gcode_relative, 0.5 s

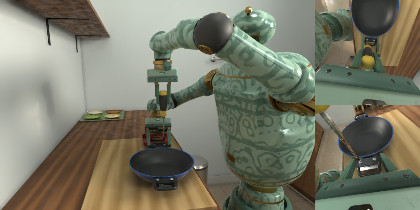R 442 -67 71, 14 81 -57, 98 -18 -1, 71. L 426 -59 249, -2 -1 -100, 96 -29 -1, 29. Base. Camera 621 698 384, -22 -96 -19, -97 22 -1

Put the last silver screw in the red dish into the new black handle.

T1 G91 G1 X0.0 Y0.0 Z0.0 A0.0 B0.0 C0.0 S61.2
T2 G91 G1 X-1.2 Y0.3 Z-13.5 A0.0 B0.0 C-8.3 S19.3
